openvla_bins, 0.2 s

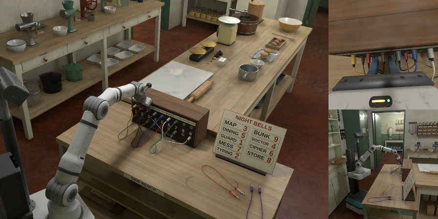R -108 -3 2085, 21 51 83, 84 34 -42, 27. Base. Camera 1297, 6 -84 -54

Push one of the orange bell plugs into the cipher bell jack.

117 120 102 128 128 128 62 128 128 128
